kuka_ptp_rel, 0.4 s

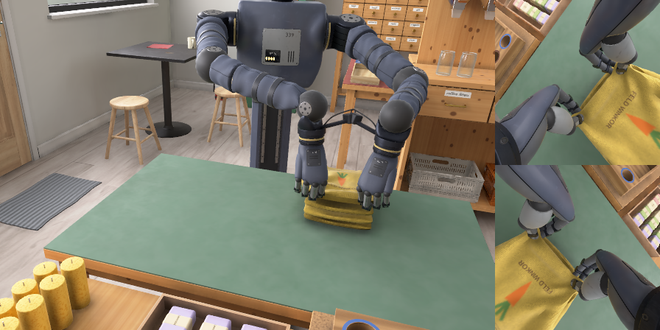R joints 81 0 -94 54 81 -74 58, 582 69 93, -50 9 -86, 87 1 -50, 1, tips 17 44 122, 20 60 125, 3 58 125, -13 53 122, -28 55 109. L joints 71 25 -70 57 73 -83 -4, 620 192 93, -45 22 -86, -71 50 50, 1, tips 16 -44 122, 16 -60 125, 5 -59 126, -13 -52 122, -28 -54 109. Torso joints 694. Base. Camera 1490 -128 583, -90 2 -43, 1 100 3

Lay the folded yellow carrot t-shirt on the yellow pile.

R: PTP_REL {A1 -0.42, A2 -1.18, A3 -1.48, A4 -3.89, A5 1.41, A6 1.72, A7 -2.57}
R: GRIP(0.0)
L: PTP_REL {A1 0.02, A2 -2.66, A3 -0.18, A4 -4.95, A5 -0.34, A6 1.34, A7 -2.17}
L: GRIP(0.0)
SET_torso({t1 1.6})
